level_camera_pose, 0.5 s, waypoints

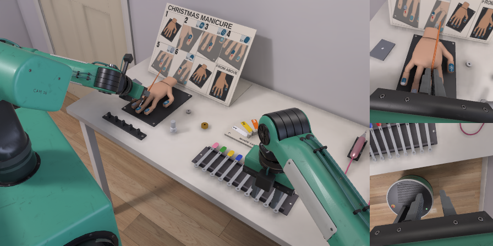R 180 609 432, 0 100 1, 81 0 -59, 36. L -145 710 961, 45 67 59, 80 0 -60, 4. Base. Camera 793, 0 67 75, 100 0 0
R545652358500600501581500441036 L464677490545567559580500440004 B500500500

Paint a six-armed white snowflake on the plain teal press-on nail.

R545652358501600501581500441036 L464677491545567559580500440004
